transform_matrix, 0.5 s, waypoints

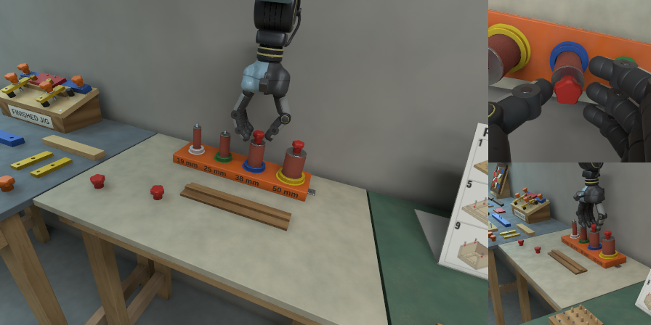R 661 -381 143, 0 -1 -100, 11 99 -1, 36, tips 0 -30 176, 30 28 178, 0 29 178, -30 28 178. Camera 49 -370 384, 87 2 -49, 9 -99 12
matrix: -0.994 0.107 -0.003 0.661 0.107 0.994 -0.010 -0.381 0.002 -0.010 -1.000 0.143; gripper: 0.036; thumb: 0.000 -0.030 0.176; index: 0.030 0.028 0.178; middle: 0.000 0.029 0.178; ring: -0.030 0.028 0.178

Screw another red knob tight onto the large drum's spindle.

matrix: -0.650 -0.760 -0.007 0.661 -0.760 0.650 -0.006 -0.382 0.009 0.001 -1.000 0.143; index: 0.030 0.028 0.177; middle: 0.000 0.027 0.178; ring: -0.030 0.029 0.178
